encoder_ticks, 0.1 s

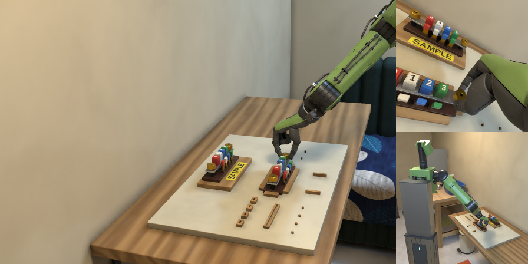R joints -35 50 98 -55 96, 271 -515 890, 3 -3 -100, 45 -89 4, 9, tips 13 29 124, 16 62 125, 7 44 64, -10 42 56. Torso joints 886. Base. Camera 1132 647 1491, -42 -84 -34, -89 46 -5
1649,2617,3161,1426,3146,9,13,29,124,16,62,125,7,44,64,-10,42,56,886,0,0,2048

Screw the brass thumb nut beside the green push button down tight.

1729,2557,3159,1228,3312,0,18,45,120,18,49,121,7,45,63,-10,42,56,886,0,0,2048
